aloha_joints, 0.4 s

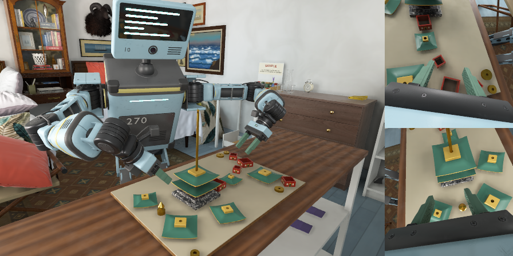R joints 108 26 -70 71 -67 84 -68, 574 -58 126, -24 62 -75, 93 36 0, 65. L joints 124 85 -100 110 -51 69 -76, 418 342 104, 0 -67 -74, -100 0 0, 62. Torso joints 362. Base. Camera 1223 -213 477, -89 35 -29, 37 93 2
[2.169, 1.491, -1.751, 1.918, -0.888, 1.207, -1.323, 0.56, 1.885, 0.445, -1.223, 1.241, -1.166, 1.464, -1.179, 0.59, 0.362, 0.000, 0.000, 0.000]

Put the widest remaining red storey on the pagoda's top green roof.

[2.091, 1.532, -1.775, 1.852, -0.874, 1.241, -1.517, 0.56, 1.885, 0.445, -1.224, 1.241, -1.166, 1.464, -1.179, 0.59, 0.362, 0.000, 0.000, 0.000]
